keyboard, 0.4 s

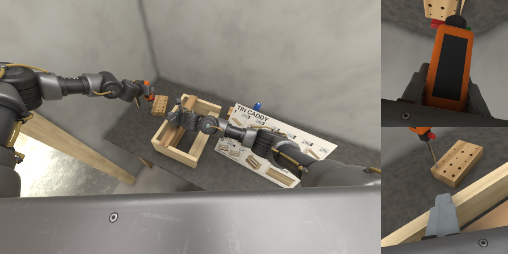R -112 618 467, -56 56 61, 74 0 67, 0. L -242 554 599, 11 64 76, -99 0 14, 42. Base. Camera 765, 0 85 53, 100 0 0

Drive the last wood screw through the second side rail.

L> x10
